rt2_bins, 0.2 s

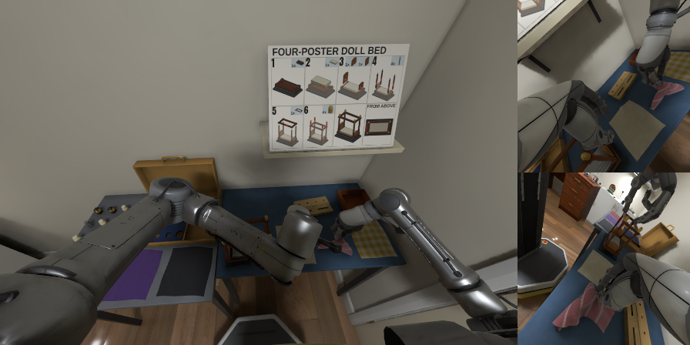R 430 -359 117, 0 1 -100, 4 100 1, 0, tips 18 48 133, 25 60 135, 6 56 133, -11 46 60. L 398 -154 233, 0 0 -100, -95 31 0, 32, tips 15 -26 134, 26 -75 135, 7 -75 136, -11 -43 72. Base. Head -4 45. Camera 136 -9 784, 70 -5 -71, -7 -100 0

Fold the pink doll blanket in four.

0 123 128 137 128 128 128 255 128 128 128 128 128 128 128 128 128 128 128 128 128 128 128 128 128 128 175 128 128 128 128 128 128 128 128 128 128 128 128 128 128 128 128 128
